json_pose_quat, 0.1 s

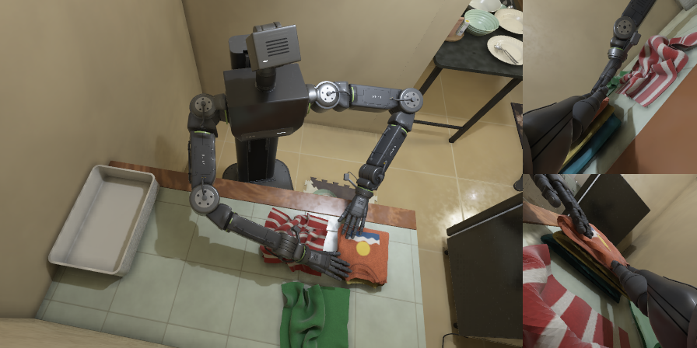R 596 129 864, 17 34 -93, 42 83 38, 25, tips 47 87 63, 22 121 81, 4 129 86, -15 122 82, -34 103 71. L 462 250 873, 34 -22 -91, -76 50 -40, 22, tips 47 -87 62, 22 -118 84, 4 -125 90, -14 -120 84, -34 -103 72. Base. Camera 738 -148 1909, -45 10 -89, 17 99 2
{"right": {"position": [0.596, 0.129, 0.864], "rotation": [0.045, 0.228, 0.954, 0.187], "gripper": 0.025, "thumb": [0.047, 0.087, 0.063], "index": [0.022, 0.121, 0.081], "middle": [0.004, 0.129, 0.086], "ring": [-0.015, 0.122, 0.082], "little": [-0.034, 0.103, 0.071]}, "left": {"position": [0.462, 0.250, 0.873], "rotation": [0.098, -0.463, 0.862, -0.181], "gripper": 0.022, "thumb": [0.047, -0.087, 0.062], "index": [0.022, -0.118, 0.084], "middle": [0.004, -0.125, 0.090], "ring": [-0.014, -0.120, 0.084], "little": [-0.034, -0.103, 0.072]}, "base": [0.000, 0.000, 0.000]}

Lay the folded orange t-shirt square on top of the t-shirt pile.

{"right": {"position": [0.596, 0.128, 0.860], "rotation": [0.043, 0.228, 0.957, 0.177], "gripper": 0.010, "thumb": [0.048, 0.087, 0.063], "index": [0.022, 0.114, 0.089], "middle": [0.005, 0.125, 0.088], "ring": [-0.015, 0.122, 0.081], "little": [-0.033, 0.103, 0.072]}, "left": {"position": [0.457, 0.247, 0.885], "rotation": [0.090, -0.463, 0.864, -0.177], "gripper": 0.021, "index": [0.021, -0.119, 0.083], "middle": [0.003, -0.124, 0.091], "ring": [-0.015, -0.120, 0.083], "little": [-0.033, -0.103, 0.071]}}
